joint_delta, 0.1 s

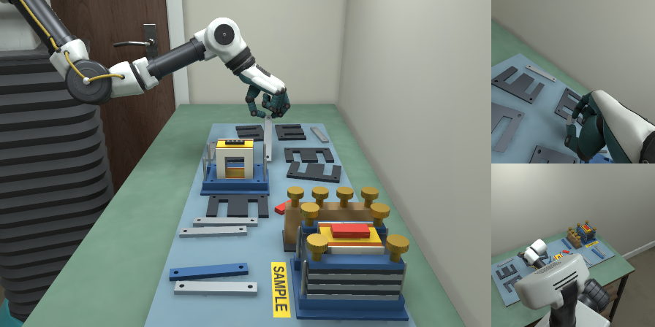R joints 24 20 88 6 -77 22, 554 -396 101, 0 1 -100, 92 -40 0, 5, tips 17 33 107, 19 60 109, 7 45 63, -10 43 56, -22 42 51. Torso joints 385. Base. Camera 219 -1243 398, 28 87 -41, 95 -31 -1

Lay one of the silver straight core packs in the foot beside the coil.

R502481489481508500495t502519488i503481487m500500500r500501500l500500500 B500500500
